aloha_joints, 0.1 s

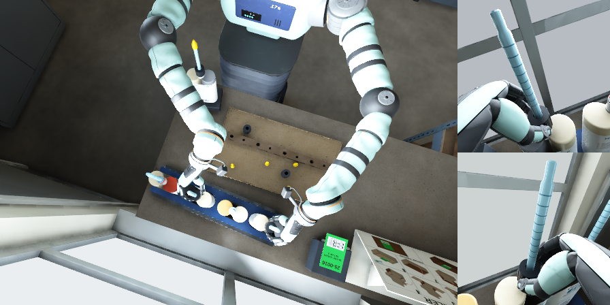R joints 115 26 -108 63 88 -68 157, 712 -21 245, 45 36 -82, 63 -78 0, 24, tips 12 21 104, 18 58 105, 4 58 105. L joints 92 53 -78 55 113 -51 50, 732 223 244, 6 -46 -89, -99 -14 1, 24, tips 14 -21 104, 19 -58 105, 4 -57 104. Torso joints 229. Base. Camera 721 90 1061, -20 -7 -98, -31 95 0
[1.609, 0.923, -1.362, 0.953, 1.979, -0.886, 0.879, 0.29, 0.014, -0.021, 0.104, 0.019, -0.058, 0.105, 0.004, -0.057, 0.104, 1.999, 0.450, -1.890, 1.100, 1.531, -1.195, 2.748, 0.30, 0.012, 0.021, 0.104, 0.018, 0.058, 0.105, 0.004, 0.058, 0.105, 0.229, 0.000, 0.000, 0.000]

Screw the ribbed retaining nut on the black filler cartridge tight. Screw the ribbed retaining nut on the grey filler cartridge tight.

[1.586, 0.909, -1.309, 0.907, 2.045, -0.913, 0.751, 0.11, 0.014, -0.039, 0.099, 0.018, -0.045, 0.102, 0.004, -0.053, 0.103, 2.004, 0.422, -1.893, 1.072, 1.570, -1.253, 2.794, 0.12, 0.015, 0.038, 0.100, 0.017, 0.046, 0.102, 0.004, 0.052, 0.103, 0.230, 0.000, 0.000, 0.001]
